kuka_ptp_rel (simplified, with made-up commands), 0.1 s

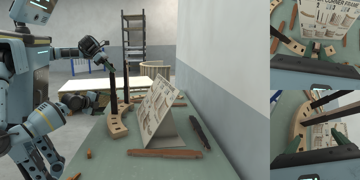R joints 10 37 -19 129 -139 40 -87, 433 -146 136, 71 62 -34, 33 13 93, 100. L joints 99 8 -77 102 -131 92 73, 494 -67 309, 65 -17 -74, -26 -97 0, 18. Torso joints 505. Base. Camera 448 -1075 471, 16 95 -27, 98 -17 -2

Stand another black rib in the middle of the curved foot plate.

R: PTP_REL {A1 -0.05, A2 0.00, A3 0.02, A4 0.07, A5 -0.05, A6 0.02, A7 0.02}
L: PTP_REL {A1 0.27, A2 -0.03, A3 0.26, A4 0.02, A5 0.29, A6 0.24, A7 -0.08}
L: GRIP(0.5)
